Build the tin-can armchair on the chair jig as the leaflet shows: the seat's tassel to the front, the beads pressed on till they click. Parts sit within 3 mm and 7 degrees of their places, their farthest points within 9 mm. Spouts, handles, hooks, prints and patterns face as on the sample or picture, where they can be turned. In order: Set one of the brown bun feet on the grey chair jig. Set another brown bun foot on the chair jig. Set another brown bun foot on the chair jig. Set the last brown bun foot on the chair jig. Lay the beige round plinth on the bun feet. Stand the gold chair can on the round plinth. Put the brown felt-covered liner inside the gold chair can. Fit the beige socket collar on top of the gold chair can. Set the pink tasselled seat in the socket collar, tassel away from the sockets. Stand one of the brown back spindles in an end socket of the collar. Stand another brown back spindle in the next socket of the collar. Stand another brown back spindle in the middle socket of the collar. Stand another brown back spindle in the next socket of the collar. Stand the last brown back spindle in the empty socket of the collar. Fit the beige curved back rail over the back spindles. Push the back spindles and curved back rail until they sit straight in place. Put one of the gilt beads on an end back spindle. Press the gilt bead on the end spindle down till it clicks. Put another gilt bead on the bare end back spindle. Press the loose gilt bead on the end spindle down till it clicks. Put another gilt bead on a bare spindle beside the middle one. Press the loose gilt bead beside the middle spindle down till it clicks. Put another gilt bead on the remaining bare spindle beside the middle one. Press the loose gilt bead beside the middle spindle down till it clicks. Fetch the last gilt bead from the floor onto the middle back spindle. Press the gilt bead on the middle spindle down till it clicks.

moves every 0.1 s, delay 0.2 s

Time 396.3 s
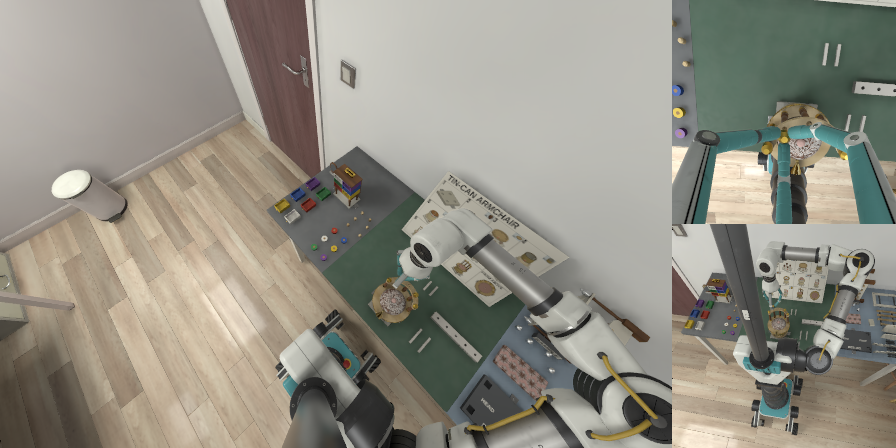C564 R550691296500600501528501404010t500489698i510506699m490506699e607614228

R498501500498500499500
R498503501496500498500
R498504501496500498500
R498504501
R498503500
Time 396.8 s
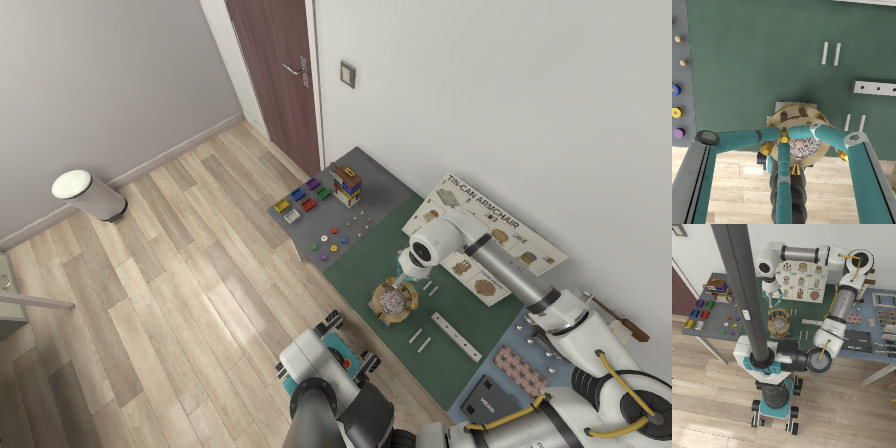C564 R550692296501600499528499404010t500489698i510506699m490506699e607614230

R499502500
R499502500
R499502500
R498502500
